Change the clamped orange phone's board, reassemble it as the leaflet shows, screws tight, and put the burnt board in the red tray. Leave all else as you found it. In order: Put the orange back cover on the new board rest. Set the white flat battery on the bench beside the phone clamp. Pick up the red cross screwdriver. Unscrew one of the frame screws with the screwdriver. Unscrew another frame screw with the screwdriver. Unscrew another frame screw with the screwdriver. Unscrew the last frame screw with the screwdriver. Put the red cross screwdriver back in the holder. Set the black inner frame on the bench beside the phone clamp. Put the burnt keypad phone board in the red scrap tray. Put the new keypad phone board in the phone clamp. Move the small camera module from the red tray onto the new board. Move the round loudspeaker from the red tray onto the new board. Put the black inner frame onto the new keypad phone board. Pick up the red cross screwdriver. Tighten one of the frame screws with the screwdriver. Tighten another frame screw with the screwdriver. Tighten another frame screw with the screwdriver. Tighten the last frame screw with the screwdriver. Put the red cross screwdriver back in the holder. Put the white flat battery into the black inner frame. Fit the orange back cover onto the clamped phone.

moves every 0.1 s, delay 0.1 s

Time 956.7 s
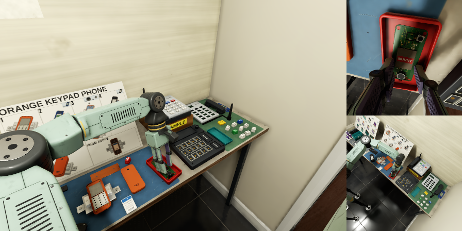C533 R490625364516595472565511575033e425560309 E464533

R500495500500500500503
R500488500
R500481500500498500500
R500475500500493500500
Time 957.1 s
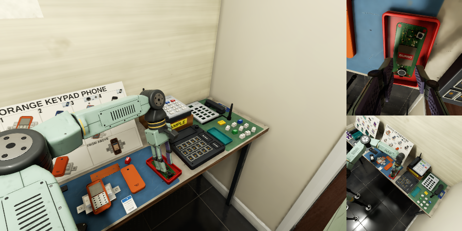C533 R490622364517595472565511575036e425559309 E464533

R500472500499485500500
R501473500499472500500
R502477500500459500500e485489478
R502479500500451500500e481492473
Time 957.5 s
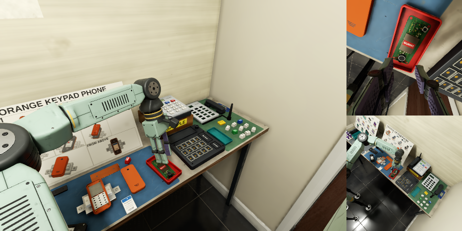C533 R490611364524594478539512591036e424553305 E464533

R501481501500450500500e481495473
R501482501500448500500e482498474
R501485500500448499500e484500476
R500488500500447499500e487500479
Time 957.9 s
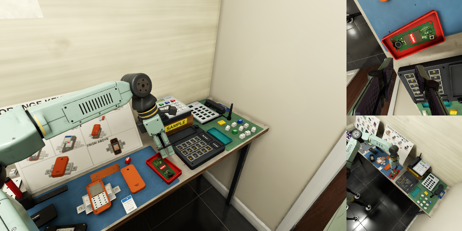C533 R491603364532595500468511594036e416550294 E464533

R500489501500446499500e490501484
R500489500500446499500e494502491
R500490500499446499500e501491494
R500490500499445500500e507481498
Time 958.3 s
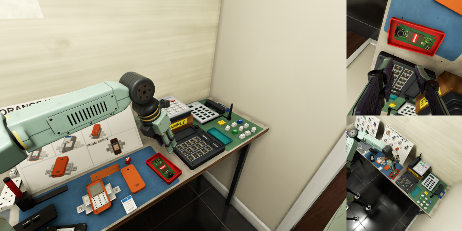C533 R491599364524594523412512546036e412551287 E464533

R500490500500445500500e510491510
R499490500500448500500e510505521
R499492500500452499500e512509526
R499493500500462500500e513500520
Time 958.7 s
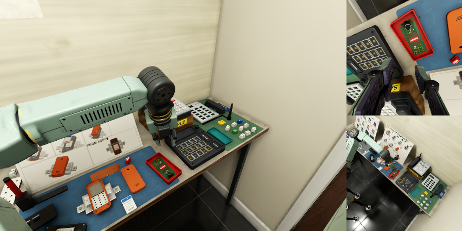C533 R490594364502594533405512472036e415548291 E464533

R500495499500474500500e511498514
R500497499500486500500e506500508
hold
hold
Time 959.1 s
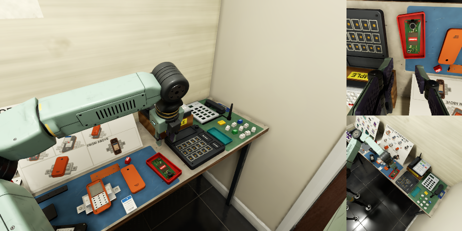C533 R490592364492594532419513443036e419548297 E464533

hold
B500498500
B500495500
B501491500
B501487500
